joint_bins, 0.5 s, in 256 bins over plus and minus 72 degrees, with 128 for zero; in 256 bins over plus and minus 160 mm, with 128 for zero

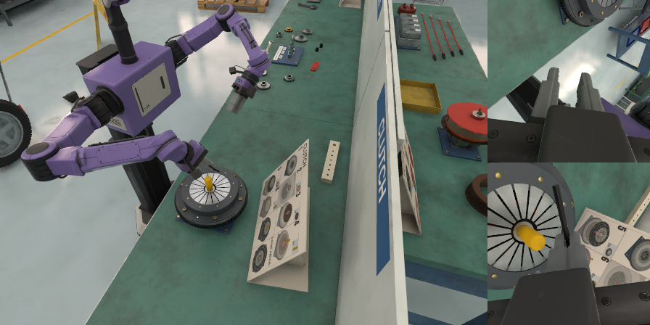R joints 115 70 70 109 -41 -71 -103, 515 -209 215, 22 55 -80, 34 73 59, 5. L joints 127 41 55 98 2 -76 32, 467 66 250, -25 -66 -71, -25 -67 70, 24. Torso joints 760. Base. Camera 936 -745 927, -32 61 -73, 90 44 -2

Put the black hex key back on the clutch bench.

123 129 129 122 137 131 111 0 117 88 139 93 134 132 136 66 128 128 128 128
